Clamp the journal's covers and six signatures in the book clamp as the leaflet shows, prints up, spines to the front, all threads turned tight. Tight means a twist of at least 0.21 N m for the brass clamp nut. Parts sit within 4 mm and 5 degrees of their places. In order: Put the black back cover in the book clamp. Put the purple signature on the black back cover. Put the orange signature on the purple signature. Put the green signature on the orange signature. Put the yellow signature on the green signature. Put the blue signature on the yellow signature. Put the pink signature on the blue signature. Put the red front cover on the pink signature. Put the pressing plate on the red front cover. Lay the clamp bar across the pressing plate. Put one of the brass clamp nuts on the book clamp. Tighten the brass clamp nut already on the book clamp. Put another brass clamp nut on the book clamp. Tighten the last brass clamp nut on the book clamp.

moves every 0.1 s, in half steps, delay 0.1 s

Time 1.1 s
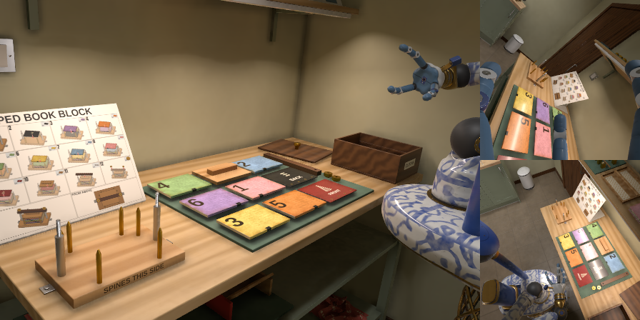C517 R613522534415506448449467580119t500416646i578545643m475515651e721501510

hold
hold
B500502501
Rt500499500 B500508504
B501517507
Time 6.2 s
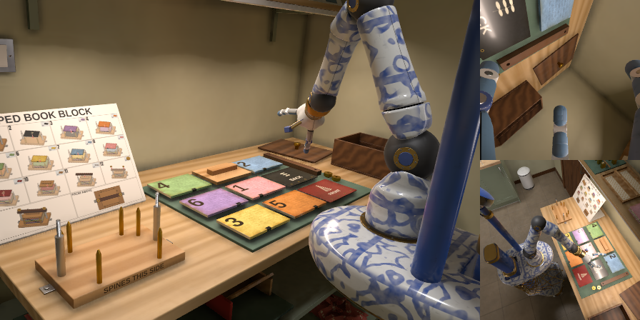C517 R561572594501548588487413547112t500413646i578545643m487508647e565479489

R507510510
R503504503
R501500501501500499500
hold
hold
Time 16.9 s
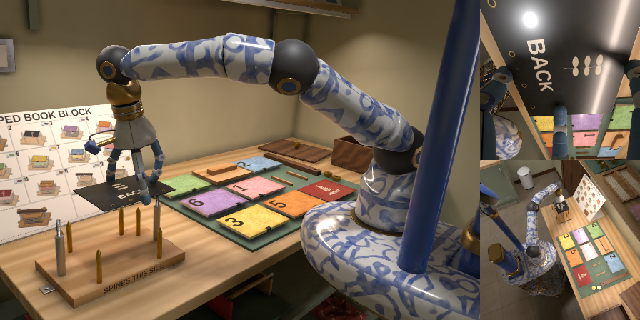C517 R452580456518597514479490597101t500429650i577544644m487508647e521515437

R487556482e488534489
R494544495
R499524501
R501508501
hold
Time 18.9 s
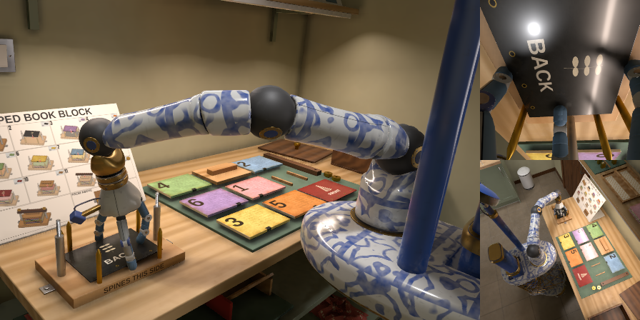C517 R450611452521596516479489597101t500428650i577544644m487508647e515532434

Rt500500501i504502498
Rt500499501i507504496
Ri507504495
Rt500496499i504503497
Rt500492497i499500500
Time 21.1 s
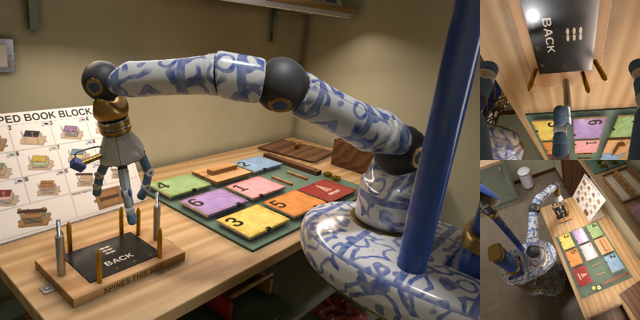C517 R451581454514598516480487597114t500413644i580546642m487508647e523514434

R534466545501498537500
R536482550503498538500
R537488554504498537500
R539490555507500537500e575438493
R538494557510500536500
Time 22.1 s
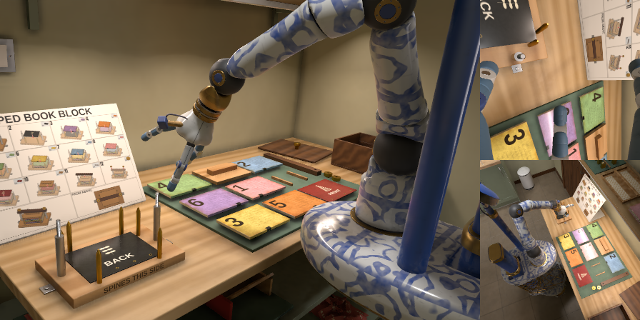C517 R470574486453583529495465593114t500413644i580546642m487508647e561479436

R550514587517504491500
R547520585512506475500
R538522574506504464500
R532522562500504462500
R528524556497502462500
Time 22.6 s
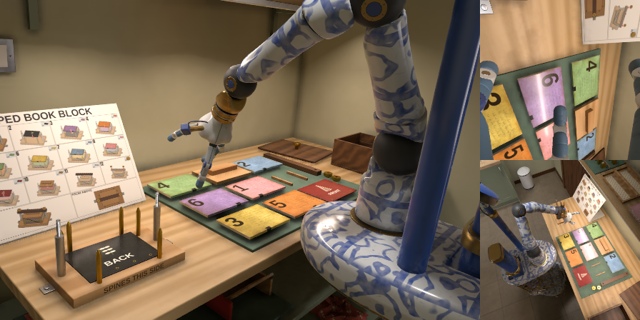C517 R482580507472589537489459590114t500413644i580546642m487508647e553481440

R527526553494502462500
R529528554491502462500
R529532557490500464500
R529534557487500467500e434540545
R531536558485500467500e434546551
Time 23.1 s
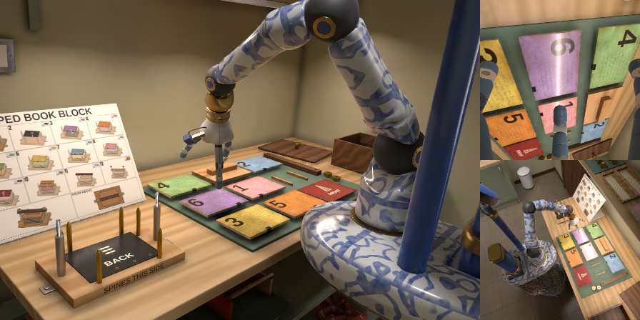C517 R491588521504595530477472593114t500413644i580546642m487508647e536490449

R532544562485500469500
R532552562488498475500
R523550543491500486500
R513542518
R506524505
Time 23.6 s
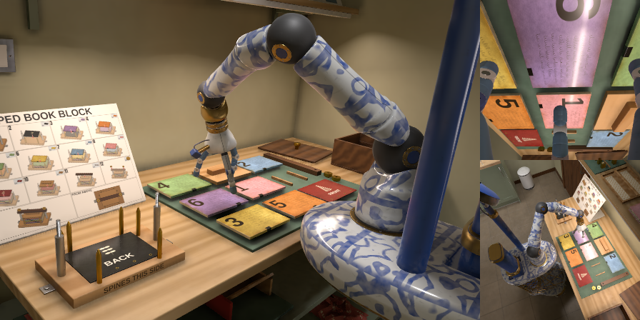C517 R498600533521596520473486595114t500413644i580546642m487508647e524501462

hold
hold
hold
hold
R501514499t500500501
R501530499
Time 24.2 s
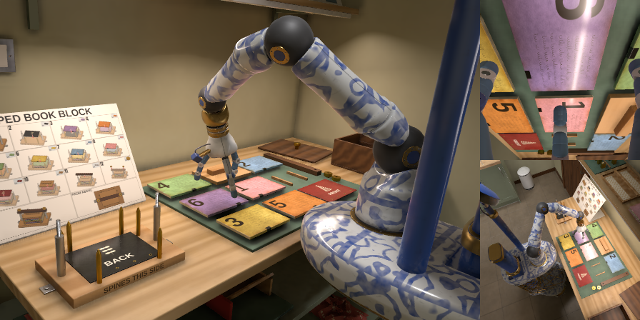C517 R498603533521596520473486595114t500413645i580546642m487508647e524501462

R501540499t500499500
R501542499503498500500t500498499
R501536499
R501528499500500500500
R501514499
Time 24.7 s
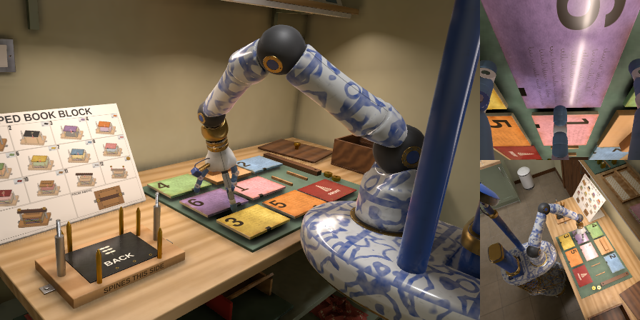C517 R498612533521595521473485595115t500411644i580546642m487508647e520506463

R500504500
hold
hold
Rt500503500i495497503
Rt500502500
Rt500503500
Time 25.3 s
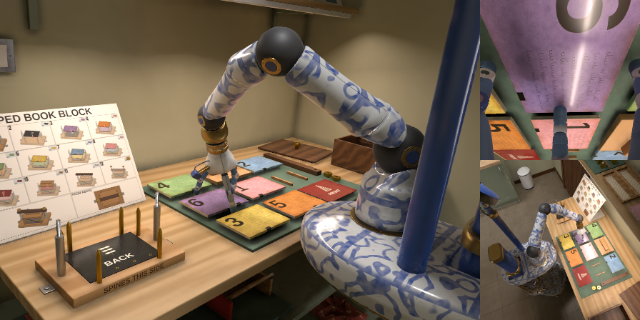C517 R498613533521595521473485595113t500413644i578545643m487508647e520506463

Rt500505501i497498501
Rt500506502
Rt500507502i498499501
Rt500507501i497498501
Rt500506501i497498501
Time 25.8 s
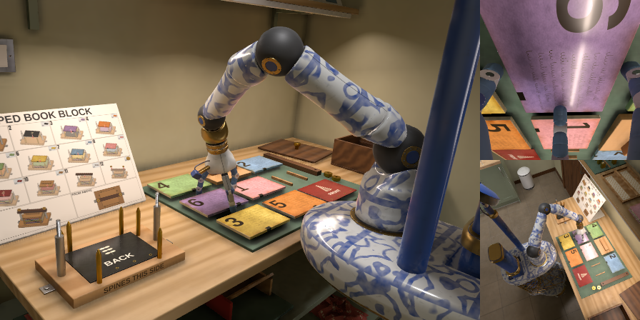C517 R498613533521595521473485595104t500421646i574543645m487508647e520506463

Rt500506501
Rt500507500i497499500
Rt500507500i497499501
Ri496498501
R500498500t500507500i495495502
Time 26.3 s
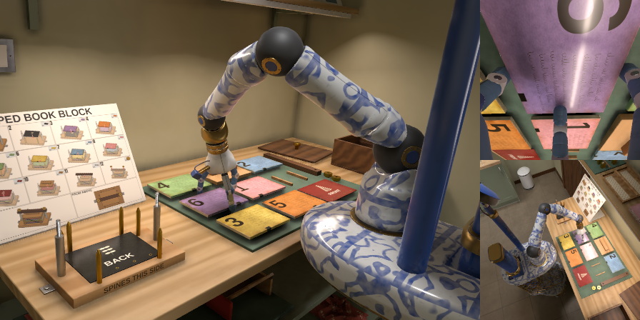C517 R498613533521595521473485595097t500429646i571542645m487508647e520506463

R500486500t500508500i494493503
R500472500t500508500i494491503
R500458500t500508501i494490503
R500450500t500507502i495489503
R500456500
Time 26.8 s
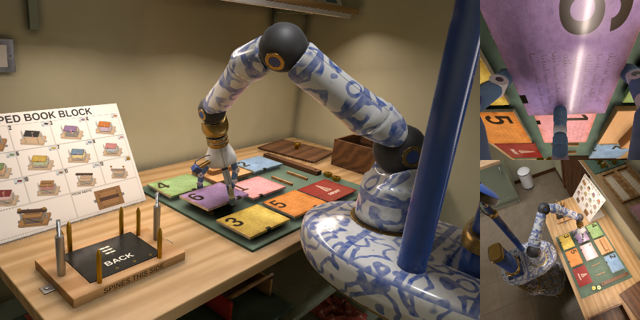C517 R498606533521595521473485595095t500431646i572542645m487508647e523502462

R500468500
R500482500
hold
hold
hold
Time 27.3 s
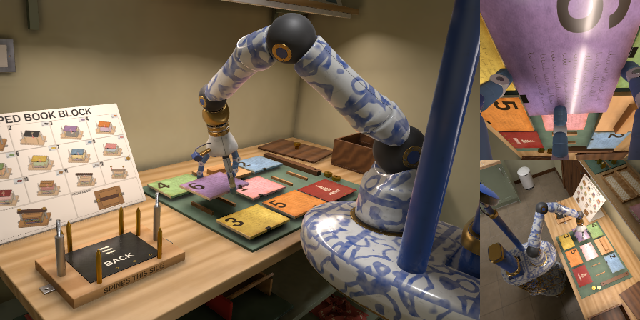C517 R498600533521595521473485595096t500431646i573541645m487508647e525500462

R499476499e505494491
R495450493
R483434474
R470432450
R456446429
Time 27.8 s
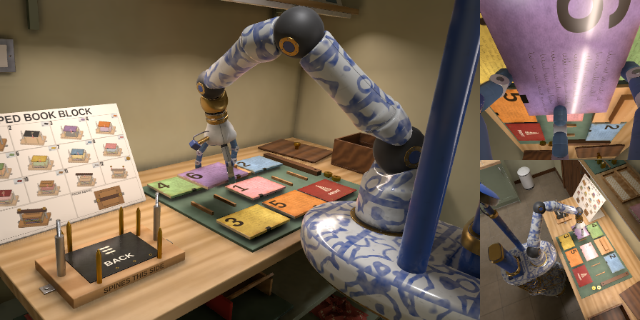C517 R495588527521596521473485595096t500431646i573541645m487508647e530495457

R449464417
R446476411
R446478409e501510457
R447478410e499514460
R446478411499502501500e497516468
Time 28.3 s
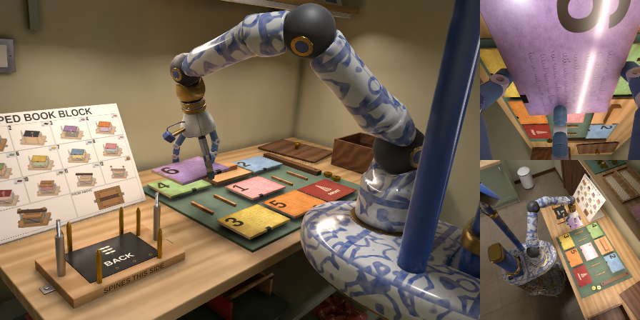C517 R480580504521595521473485595096t500431646i573541645m487508647e531497445

R446478411e496518472
R446480411
R446482411499502501500
R446482411
R444482410
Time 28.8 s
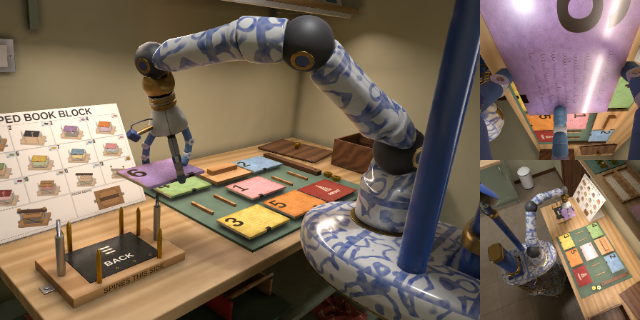C517 R466575479520596521475485595096t500431646i573541645m487508647e529502439

R446484409
R446486411499502501500
R446492414
R455516428497502500500
R467544447
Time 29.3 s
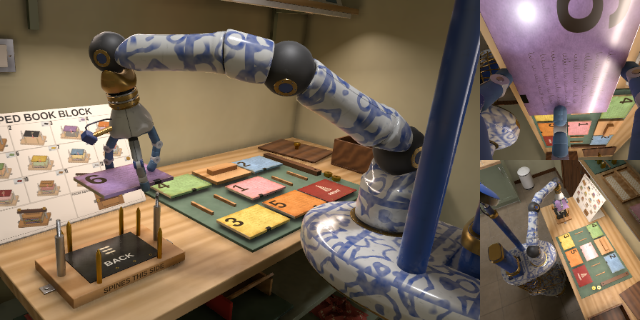C517 R452573456521596521476485596096t500431646i573541645m487508647e520515439

R482564470
R491574489
R499566499e499518483
R500548503e502514483
R500524500
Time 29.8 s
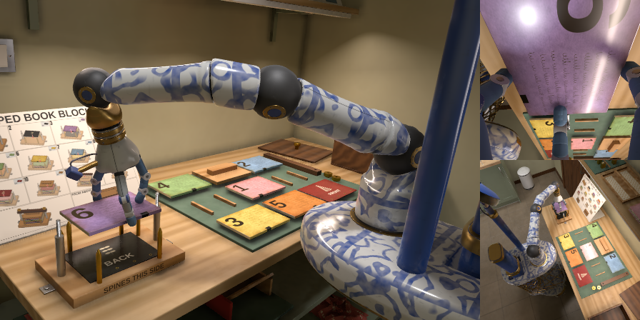C517 R449590452521596520476486596096t500431646i573541645m487508647e517524436

R500508500
R501500501499500501500
hold
R500498500
R500502500
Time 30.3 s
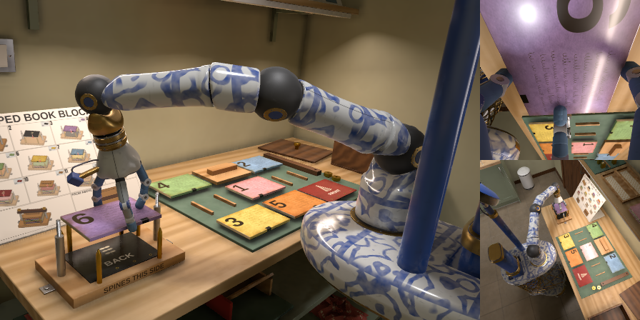C517 R449591452520596519476486596096t500431646i573541645m487508647e518523436

R500516500501502501500
R500532500
R501546501
R501552501499500501500
R500558500
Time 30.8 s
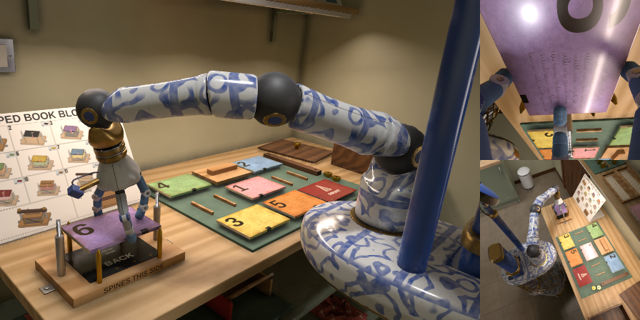C517 R449600452520596519477485596096t500431646i573541645m487508647e517526434

R500558500
R500552500
R500538500
R500520500
hold
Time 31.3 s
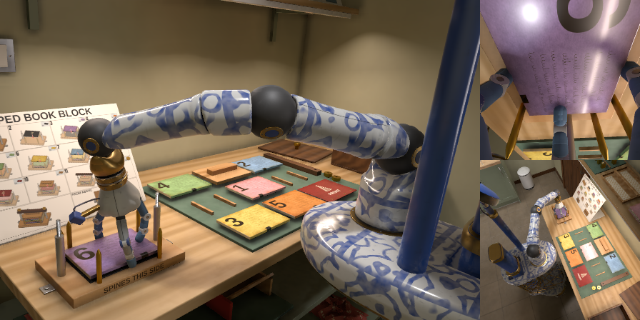C517 R449612452520596519477486596096t500431646i573541645m487508647e516532434

Rt500501500
Rt500501501
Rt500499501i504502498
Rt500502502i507505496
Rt500504503i508506496
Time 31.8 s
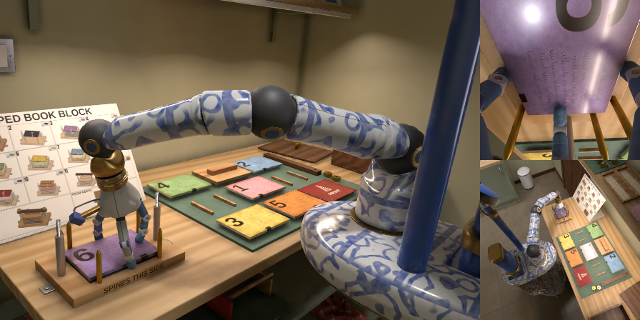C517 R449611452519596519477486596099t500429647i576542643m487508647e516531434

Rt500505503i506504497
R501502501t500503502i499500500
Rt500498500i497498501
Rt500492498i496497502
Rt500488496
Rt500488496
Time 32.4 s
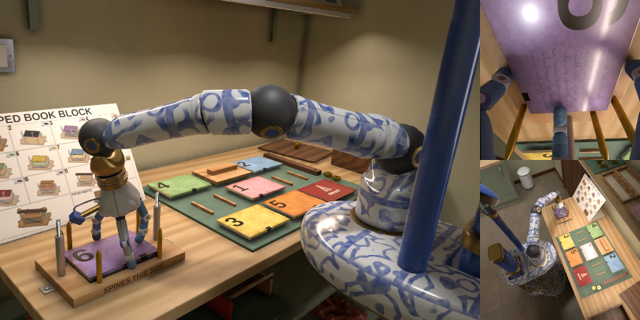C517 R449611452520596518477486596102t500426648i577543642m487508647e516531434

Rt500488495
Rt500491496
Rt500496499
Rt500502502i499500501
Rt500504503
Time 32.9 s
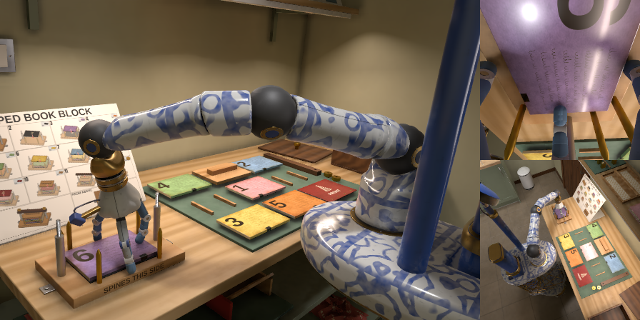C517 R449612452520596519477486596111t500412643i576543643m487508647e516531434

Rt500502502i498500502
Ri499500501
R500498500t500497500
R500480500t500496499
R500454500t500494497
R501426501t500495497
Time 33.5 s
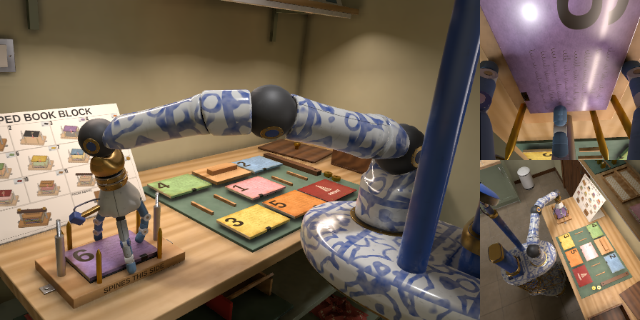C517 R449609452520596519477486596111t500411645i575543644m487508647e516529434

R501404501t500498498i500501500
R504394504t500501500
R510392510500500503500t500502501e521450501
R531414526500500511500
R558440543499500521500
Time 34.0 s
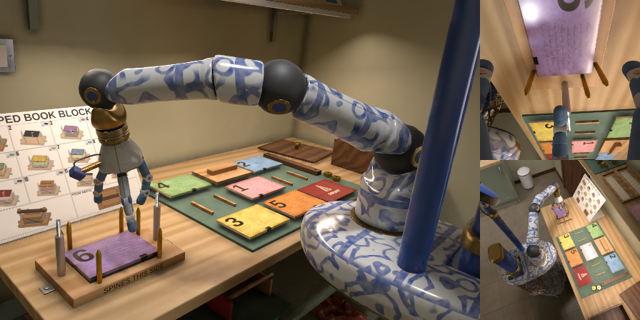C517 R451583454517597519477485596113t500409643i575544644m487508647e523514433

R579466559501498525500
R587482567504498525500
R589492569507500525500
R590496570507500525500e599424508
R589498572509500525500e595436515
